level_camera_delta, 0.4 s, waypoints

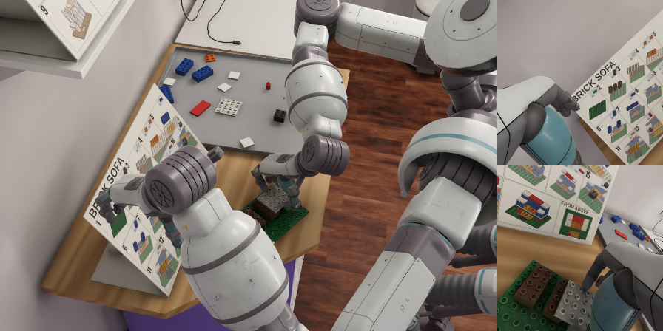R 74 1141 907, 0 100 -2, -71 1 71, 39, tips 21 16 143, 24 95 141, 9 56 80. L -189 880 630, 0 100 0, 87 0 -49, 119, tips 21 14 152, 30 -130 154, 6 -130 154. Base. Camera 1183, 0 75 66, 100 -1 0

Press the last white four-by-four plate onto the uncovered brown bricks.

R489476532500484500512t502493509i498513514m500498511 L500500500 B500500500
